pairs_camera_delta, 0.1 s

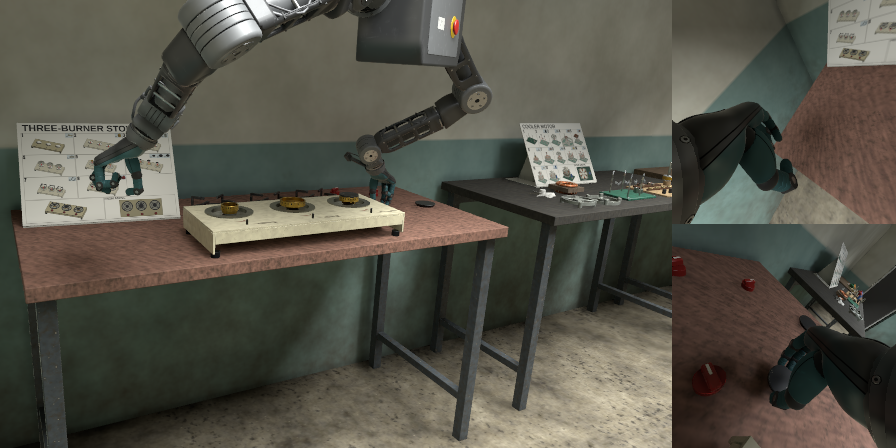R 146 -67 1944, -6 96 27, 65 -17 74, 41, tips 15 17 124, 24 73 125, 6 74 125, -10 42 56. L -471 -59 1249, -6 96 28, 100 7 -2, 18, tips 17 -24 106, 17 -71 107, 6 -43 74, -10 -40 66. Base. Camera 490, 6 -96 -27

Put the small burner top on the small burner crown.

R: position x=+1 y=-20 z=-6 rotation rx=+0.1 ry=-1.4 rz=-0.4 grip=-15 thumb thumb_x=+1 thumb_y=+15 thumb_z=-3 index index_x=-1 index_y=-8 index_z=-2 middle middle_x=+0 middle_y=-8 middle_z=-2 ring ring_x=+0 ring_y=+0 ring_z=+0 | L: position x=+0 y=+0 z=+0 grip=+1 thumb thumb_x=+0 thumb_y=+0 thumb_z=+0 index index_x=+0 index_y=+0 index_z=+0 middle middle_x=+0 middle_y=+0 middle_z=-1 ring ring_x=+0 ring_y=+0 ring_z=+0 | base forward=+0 left=+0 turn_left=+0.0
